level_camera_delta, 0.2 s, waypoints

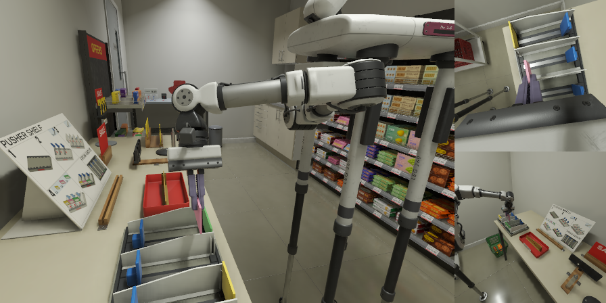R -56 265 466, 11 91 -41, -97 1 -26, 3. Base. Camera 404, 1 30 95, 100 -3 0

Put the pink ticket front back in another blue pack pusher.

R532513468500500500497 B500500500
